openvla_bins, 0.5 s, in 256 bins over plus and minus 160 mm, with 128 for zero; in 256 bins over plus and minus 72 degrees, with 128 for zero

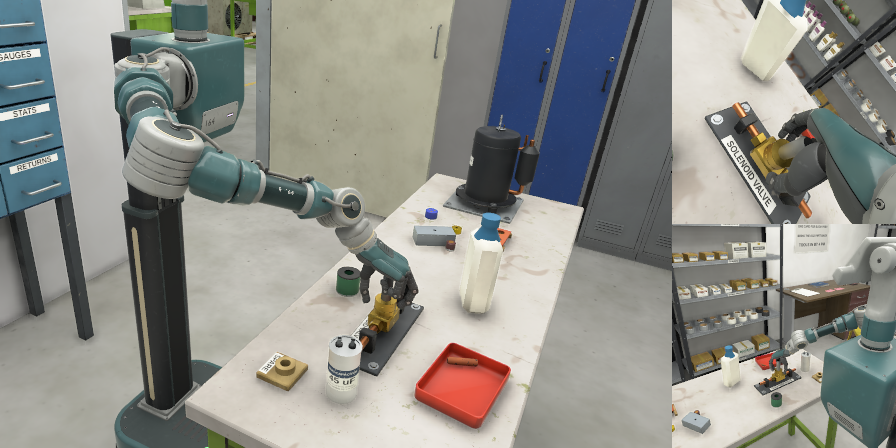R 95 147 1085, -8 89 45, 100 8 0, 52, tips 16 13 125, 24 80 125, 6 80 126, -10 40 66, -22 39 59. Base. Camera 1525, 7 -89 -44

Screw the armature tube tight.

128 128 128 131 81 104 139 128 128 128 128 128 128 128 128 128 128 128 128 128 128 128 128 128 128
